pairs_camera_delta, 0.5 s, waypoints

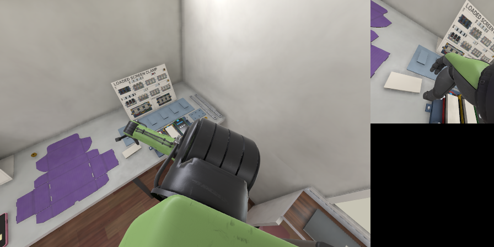R -306 93 867, 1 67 74, -43 -67 61, 63, tips 15 7 125, 24 86 125, 6 86 125, -10 40 66. Base. Head -68 53. Camera 844, 0 -61 -79

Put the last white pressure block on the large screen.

position x=-48 y=+27 z=-22 rotation rx=+4.6 ry=-11.4 rz=-12.4 grip=+1 thumb thumb_x=+0 thumb_y=+0 thumb_z=+0 index index_x=+0 index_y=+0 index_z=+0 middle middle_x=+0 middle_y=-1 middle_z=+0 ring ring_x=+0 ring_y=+0 ring_z=+0 | base forward=+0 left=+0 turn_left=+0.0 | head pan=+0.1 tilt=+0.0
